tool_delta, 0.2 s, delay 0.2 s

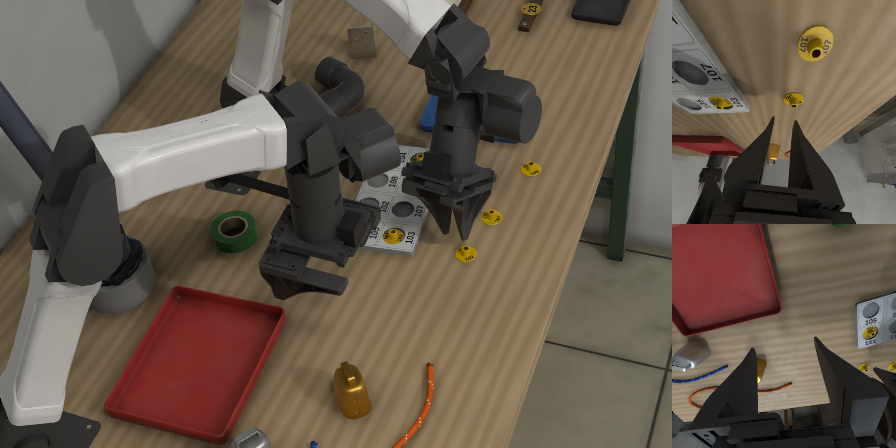R -169 976 896, -4 100 3, 38 -1 92, 75. L 31 1039 1000, -23 86 -45, 83 -7 -55, 25. Camera 1083, -8 71 70, 99 12 0

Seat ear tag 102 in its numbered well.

R500500500 L509514510503500497500
